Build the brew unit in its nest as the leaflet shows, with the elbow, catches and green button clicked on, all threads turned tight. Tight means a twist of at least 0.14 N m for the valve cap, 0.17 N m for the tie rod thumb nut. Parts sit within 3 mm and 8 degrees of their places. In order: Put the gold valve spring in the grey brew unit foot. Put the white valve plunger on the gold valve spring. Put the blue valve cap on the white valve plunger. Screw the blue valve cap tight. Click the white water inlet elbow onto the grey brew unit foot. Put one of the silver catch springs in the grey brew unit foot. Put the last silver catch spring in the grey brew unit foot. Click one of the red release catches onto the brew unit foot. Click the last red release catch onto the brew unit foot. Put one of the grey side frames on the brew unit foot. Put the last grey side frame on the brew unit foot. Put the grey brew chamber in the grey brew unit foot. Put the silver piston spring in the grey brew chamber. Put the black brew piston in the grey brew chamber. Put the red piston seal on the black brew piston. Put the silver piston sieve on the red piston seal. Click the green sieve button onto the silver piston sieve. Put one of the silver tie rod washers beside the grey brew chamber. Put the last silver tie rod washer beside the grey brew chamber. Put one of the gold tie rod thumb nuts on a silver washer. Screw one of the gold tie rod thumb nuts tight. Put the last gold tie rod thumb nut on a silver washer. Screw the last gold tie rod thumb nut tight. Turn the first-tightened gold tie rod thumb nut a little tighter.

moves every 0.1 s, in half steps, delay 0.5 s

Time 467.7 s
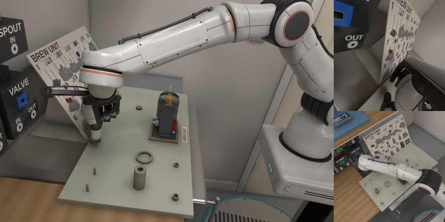C530 R460611393501600501471499596020t524538655i524595656m509562606r486557594l469556584e570516390

hold
hold
R502496502
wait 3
R504518502
R504536502
R502542502
R500530502
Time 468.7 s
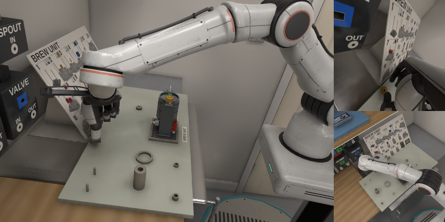C530 R460610393501600501470499596020t524538655i524595656m509562606r486557594l469556584e570516390

R502516502
hold
hold
Rt500503500i500497500
Rt500505500i500495500
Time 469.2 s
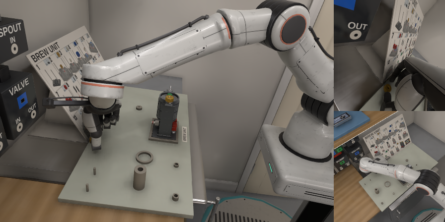C530 R460618394501600501470499596020t524538655i524595656m509562606r486557594l469556584e568518389

hold
Rt500503500i500495500
Ri500495500
Rt500502500i500495500
Rt500502500i501495500
Rt500503500i501495500
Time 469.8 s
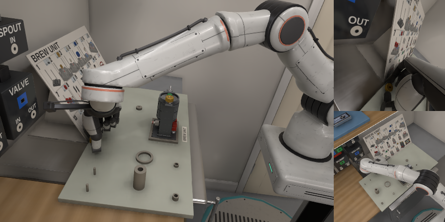C530 R460619394501600501470499596015t524541655i524592657m509562606r486557594l469556584e568518389

Rt500499500i500499500
Rt500502499i500498498m500500498r500500499l501500499
Rt501505498i501495497m500499495r500500496l501500496
Rt501507497i501493497
R502494502i501494497m500500495r500500496l501501496
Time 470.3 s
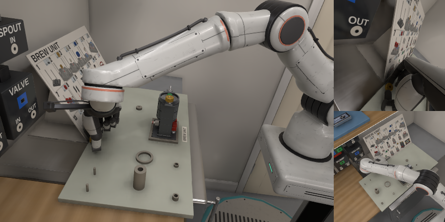C530 R460619394501600501470499596009t524544655i525586657m509562606r486557594l469556584e568518389

R502478502t501508497i501493497m500500495r500500496l501501496
R504458502500492500500r500500496
R508430504500472500500m500500496r499501496l500501497
R515410511500452500500m500500496r499501496l500501497
R533416524498446500500
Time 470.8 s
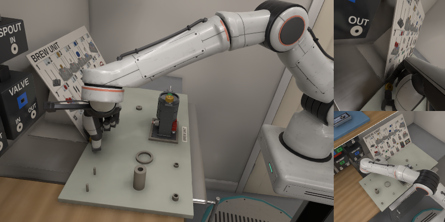C530 R460619394501600501470499596007t524545654i525584656m509561601r486557590l470556581e568518389

R554438535498446500500m500500496r500501496l500501497
R564448543498444500500
R572450547498442500500m500501497r500502498l500501498
R577454550500444502500
R568462547500452502500m500502498r499502499
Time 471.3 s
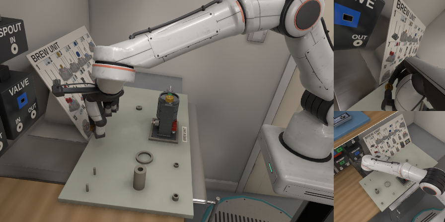C530 R462603395501600502447499585007t525545654i525584656m509562594r486558584l470558576e581503395

R558468539498460500500
R552470536498464498500
R550472534498466498500
R546472532498468498500
R544474530500470498500
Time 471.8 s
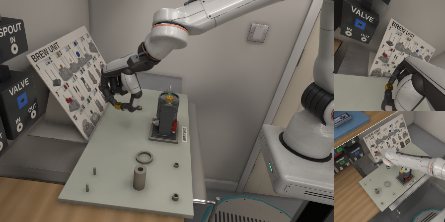C530 R480590407500600502411499546007t525545654i525584656m509563590r486560580l469559573e609485407

R541476528500470498500
R543476528498468498500
R546476530498466498500
R546474530498466498500
R546474530498466496500
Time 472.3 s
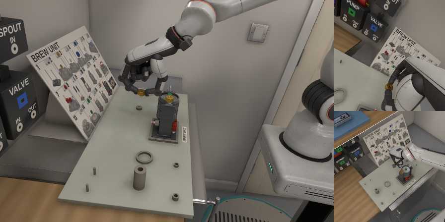C530 R494583415500600502401500513008t525545654i525584656m509564589r485560580l469559573e626482410

R544482530498464496500
R541494528498458498500
R533506522498462498500
R517518511498478496500
R506522502498492496500
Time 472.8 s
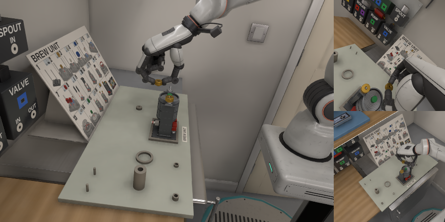C530 R506577423499600502402500481008t525545654i525584656m509564589r485560580l469559573e635481410

R502514498
hold
hold
R500498500
hold
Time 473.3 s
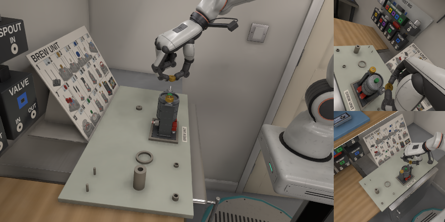C530 R514578429499600501411500454008t525545654i525584656m509564589r485560580l469559573e633481411

hold
hold
hold
hold
R502500500
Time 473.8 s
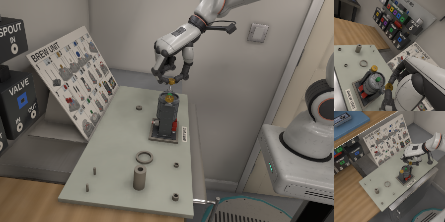C530 R514579428500600501411500454008t525545654i525584656m509564589r485560580l469559573e632481412

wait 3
R502500500
R504502498
R504504498
R502502500
R500500502
R500500502
R498502500
R498502500
hold
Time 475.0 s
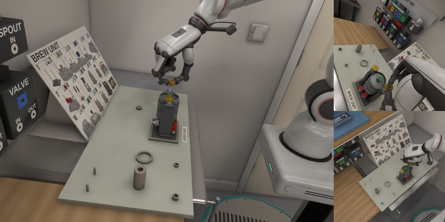C530 R514580428500600501411500454008t525545654i525584656m509564589r485560580l469559573e632481412

R500500502
R502502502
R504502500
hold
hold
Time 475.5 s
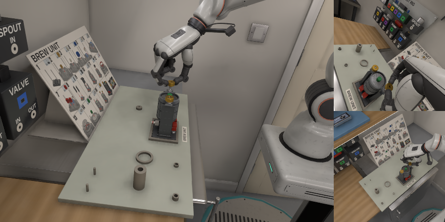C530 R514580428500600501411501454008t525545654i525584656m509564589r485560580l469559573e631481412

hold
R500504500
R502510500
R502510500
R502506502
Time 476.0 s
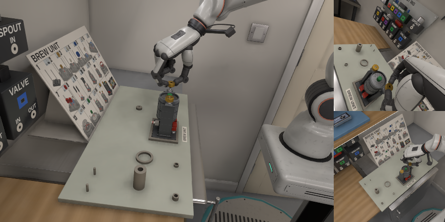C530 R514581428500600501411500454008t525545654i525584656m509564589r485560580l469559573e631481412

R502504502
hold
R502500500
hold
Rt501506498i501494498m500500501r500500501l500500501
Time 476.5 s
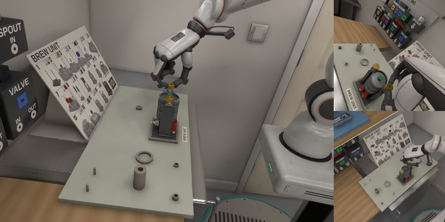C530 R514583428500600501411500454008t525545654i525584656m509564589r485560580l469559573e631481412

Rt500499499i500502499m500500502r500499502l500499502
Rt499495500i500505500m500499504r500499503l501499503
Rt496496500i503504500m500499504r500499503l501499503
Rt491499500i509501500m500500504r500500503
Rt487503500i512496500r500500503l501500502
Rt488506500i512494500m500500502
Rt494506500i506494500m500500502r500500502l501500502
Rt501508500i499493499
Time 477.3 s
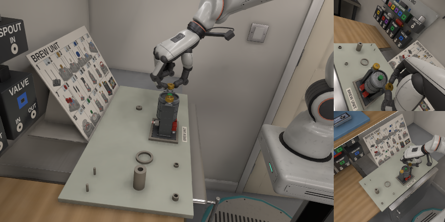C530 R514583428500600500411500454013t523542654i526589656m509563592r486559583l469558576e631481412

Rt506509499i495492498m500500502
Rt507507499i495493498r500499501
Rl500500501
Rt507504498i496495497
Rt507504497i495495496r500500501
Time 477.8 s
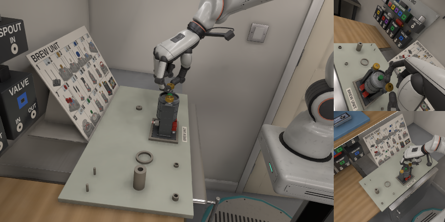C530 R514583428500600501411500454003t510549654i540581656m509563596r486559587l469558578e631481412

Rt508504497i494495496m500500501
Rt509504497i494495496
Rt509505497i494495497
Rt509506497i495494497
Rt508507497
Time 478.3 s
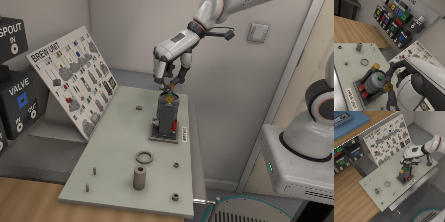C530 R514583428500600500411500454002t514549654i536581657m509563597r486558588l469558579e631481412

Rt504500500i498500500
Rt502498500i499503500
Rt501496499i500505499
Rt499497499i502504499
Rt493499500i506501500
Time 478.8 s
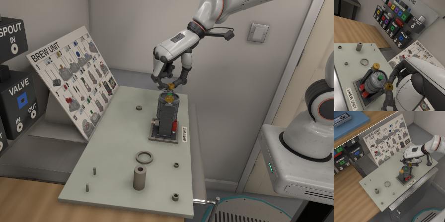C530 R514583428500600500411500454007t523545654i526584657m509563598r486558588l469558580e630481412

Rt488503500i511497500
Rt486505500i512495500
Rt491506500i508494500
Rt498507499i501494499
Rt504509499i496492498
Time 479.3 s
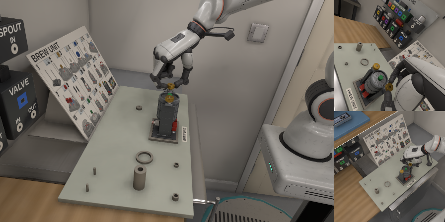C530 R514583428500600500411500454014t522541654i528589656m509563598r486558588l469558580e631481412

Rt507509498i495491497
Rt506506499i496494498
Rt506505499
Rt507504498i495495497
Rt509504498i495496497
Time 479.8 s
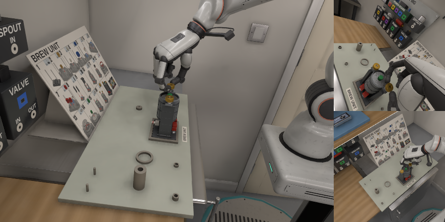C530 R514583428500600501411500454001t510550654i538580656m509563598r486558588l469558580e631481412

Rt509504497i494496497
Rt510505497i495495497
Rt510506497i495495497
Rt509507497i496494497
hold
